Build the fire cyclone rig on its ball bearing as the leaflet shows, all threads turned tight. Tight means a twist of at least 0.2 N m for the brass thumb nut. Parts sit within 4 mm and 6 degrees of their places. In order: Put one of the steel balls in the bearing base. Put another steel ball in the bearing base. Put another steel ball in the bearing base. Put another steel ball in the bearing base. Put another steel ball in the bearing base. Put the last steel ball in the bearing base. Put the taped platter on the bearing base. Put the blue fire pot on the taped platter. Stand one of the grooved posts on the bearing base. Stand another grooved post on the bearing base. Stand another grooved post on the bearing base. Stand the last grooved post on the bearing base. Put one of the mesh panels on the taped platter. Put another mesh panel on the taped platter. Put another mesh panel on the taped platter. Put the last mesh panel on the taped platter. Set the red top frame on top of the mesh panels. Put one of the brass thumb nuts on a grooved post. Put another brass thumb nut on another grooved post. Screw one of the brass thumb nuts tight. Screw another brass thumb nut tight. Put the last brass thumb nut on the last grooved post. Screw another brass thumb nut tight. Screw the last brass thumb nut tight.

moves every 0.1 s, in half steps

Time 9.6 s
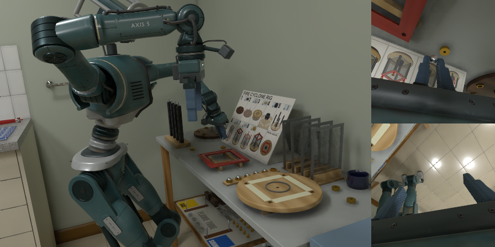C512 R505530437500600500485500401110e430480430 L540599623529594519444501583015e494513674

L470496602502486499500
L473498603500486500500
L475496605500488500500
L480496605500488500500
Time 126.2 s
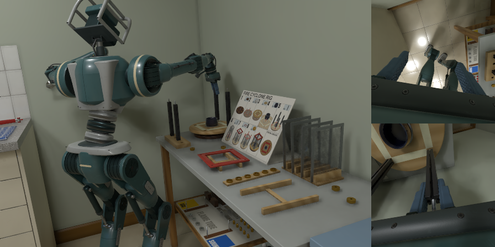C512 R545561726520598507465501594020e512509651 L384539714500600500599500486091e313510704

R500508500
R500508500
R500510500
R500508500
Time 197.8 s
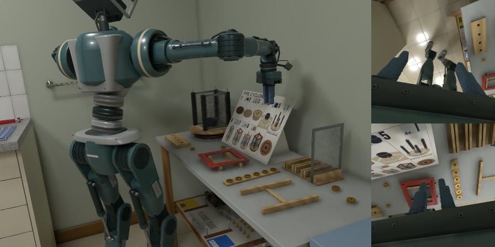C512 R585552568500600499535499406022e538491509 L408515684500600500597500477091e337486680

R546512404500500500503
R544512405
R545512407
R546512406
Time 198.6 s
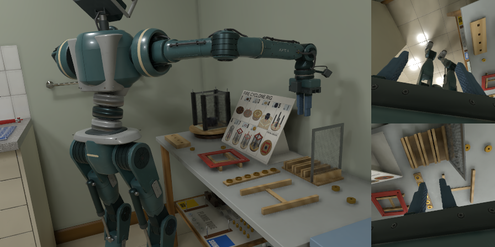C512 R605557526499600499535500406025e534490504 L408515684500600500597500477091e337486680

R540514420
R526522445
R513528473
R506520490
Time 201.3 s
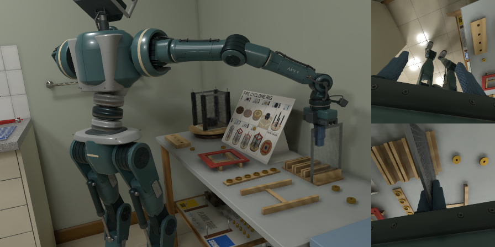C512 R612581513500600499536499407003e543494518 L409515684500600500597500477091e337486680

R498442501
R496416499
R487402497
R460408490e445490428
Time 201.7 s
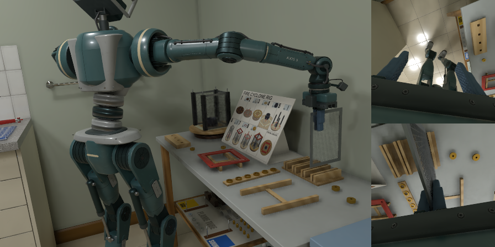C512 R610564513500600499536499407003e537491509 L409515684500600500597500477091e337486680

R430424486e427494418
R409438488
R401448496
R405460522501496502500
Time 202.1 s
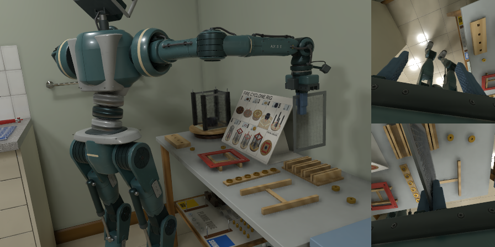C512 R593550511501600498536498407003e520489492 L409515684500600500597500477091e337486680

R413470551501492502500
R428484578501488502500
R446494596501486504500e500500500
R455500606501486504500e520504511
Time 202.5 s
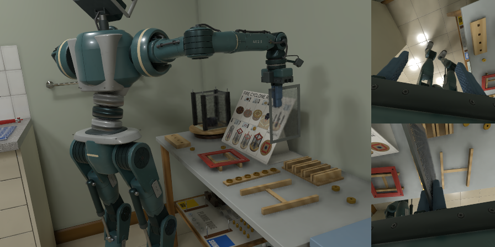C512 R578545526501600498543498410003e513487487 L408515684500600500597500477091e337486680

R460502609502488501500e525504514
R459502607502488501500e533502520
R461500604501486502500e540502526
R461500604501486502500e549506536
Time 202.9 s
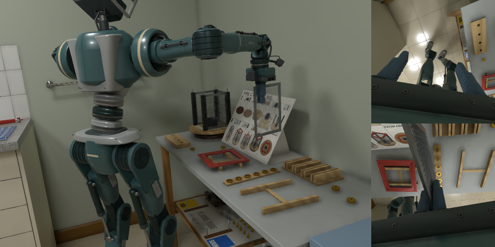C512 R569546549501600499551499414003e520487492 L408515684500600500597500477091e337486680

R461500604500488500500
R461500604502488499500
R461500604502486499500
R463498604501486502500
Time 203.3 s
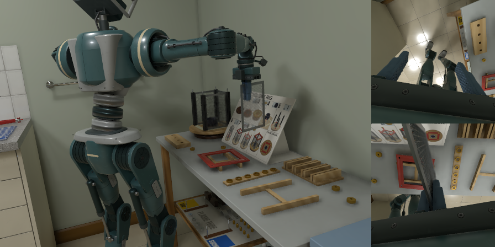C512 R560546572501600499560499420003e532489502 L408515684500600500597500477091e337486680

R464498601501488502500
R463500604500488500500
R461500604500488500500
R461496604502488499500
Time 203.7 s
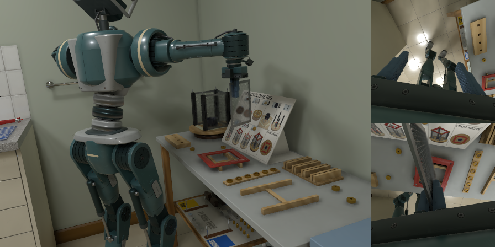C512 R552546595500600499567499426003e545491521 L409515684500600500597500477091e337486680

R462490602502486499500
R465478599500484500500e532500601 Le500502500
R467462596500480500500
R468444588502466499500
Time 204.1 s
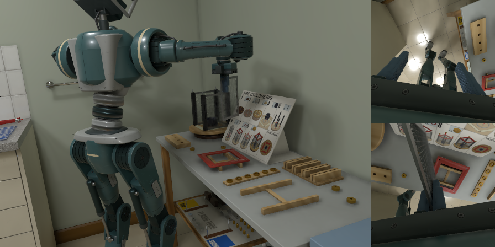C512 R544541617500600499575499434003e552491543 L409515684500600500597500477091e338486680

R471430576502454499500
R475416565500452500500
R477410558500452500500
R478406556500452500500e492456569
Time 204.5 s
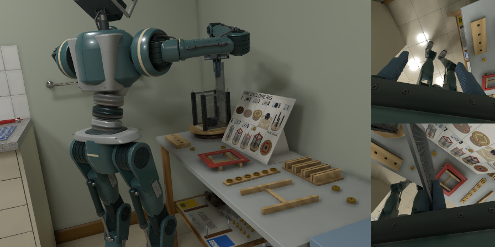C512 R538524632500600499594499465003e552487561 L409515684500600500597500477091e338486680

R479408558500454500500e485438566
R476422569500456500500e476428571
R469440583500458500500e467428576
R466464595502464499500e462452585
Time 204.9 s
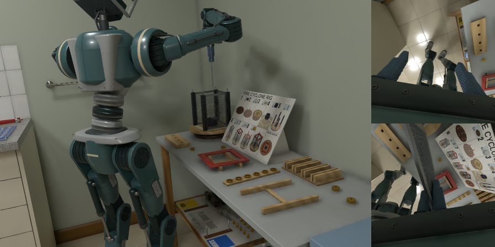C512 R532507648500600498600500498003e547472577 L409515684500600500597500477091e338486680

R464486601502470499500e456476589
R463498604502474499500
R463502606502474499500
R463504606502474499500
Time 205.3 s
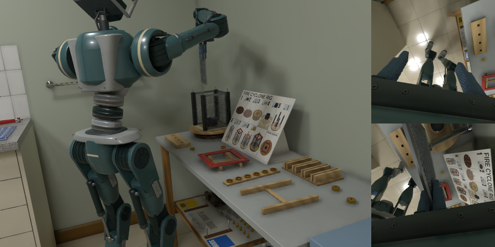C512 R524505670500600499598500520003e536469598 L409515684500600500597500477091e338486680

R464508601502476499500
R471516581502482499500
R481528557502486499500
R492538531
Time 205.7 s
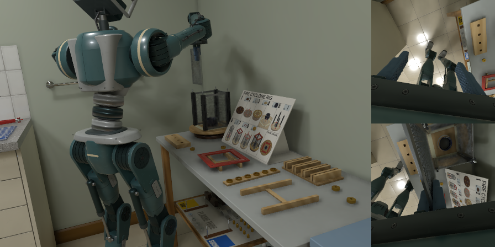C512 R517508688501600499594500534003e521470614 L408515684500600500597500477091e338486680

R499540511
R500526500
R501510498
hold
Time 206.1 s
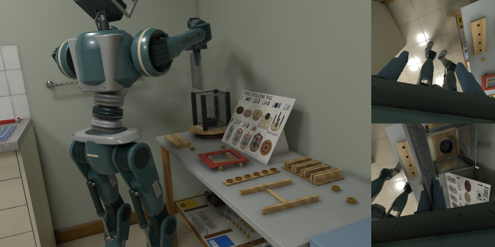C512 R517514689501600500594499535003e521473615 L409515684500600500597500477091e338486680

hold
hold
R501502498
R502504493
R502506493e509496493
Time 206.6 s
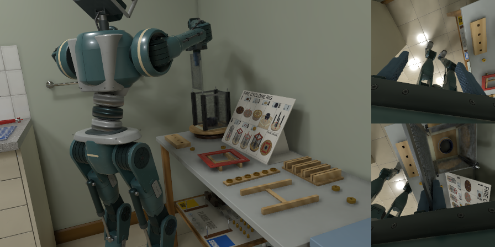C512 R517514688501600500594499535003e522473614 L408515684500600500597500477091e338486680

R501508496
R500508500
R500510500
R500510500
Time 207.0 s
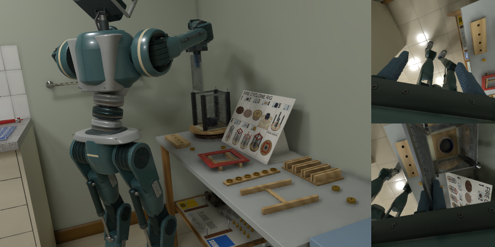C512 R517516688501600500594500535003e523474614 L408515684500600500597500477091e338486680

R500510500
R500510500
R500510500
hold
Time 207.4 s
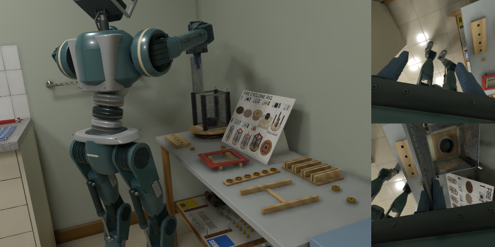C512 R517519688501600500594500535003e524475614 L409515684500600500597500477091e338486680

hold
hold
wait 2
R500502500
R500504500
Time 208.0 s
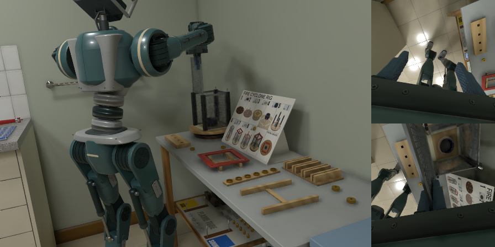C512 R517519688501600500594499535003e524475613 L409515684500600500597500477091e338486680

R500504500
R500504500
R500506500
R500506500
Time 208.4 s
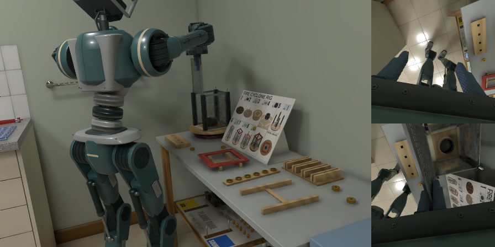C512 R517520688501600500594499535003e524476613 L409515684500600500597500477091e338486680

R500508500
R500510500
hold
hold
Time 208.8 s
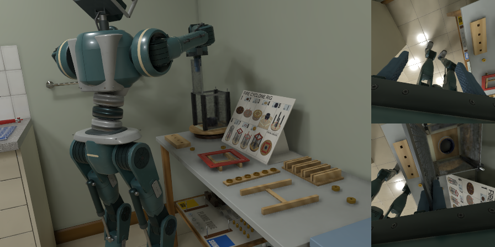C512 R518522688501600500594499535003e525477613 L409515684500600500597500477091e338486680

hold
R500522500
R500546500
R499562498
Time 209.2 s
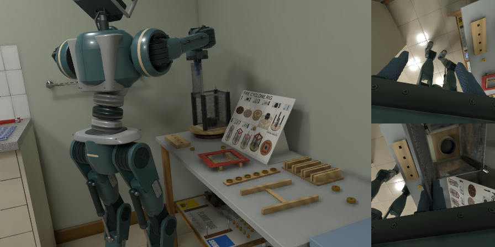C512 R518528688501600500594500535003e525479613 L409515684500600500597500477091e338486680

R499568498
R500570500502500501500e510526497
R500570500
R501570498
